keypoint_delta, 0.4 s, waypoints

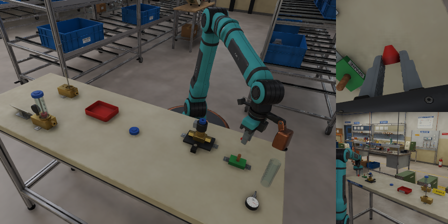R 344 568 645, -4 100 4, 74 0 67, 23. Base. Camera 620, 3 57 82, 100 -5 0

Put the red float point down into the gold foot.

R376440599506500504504500488
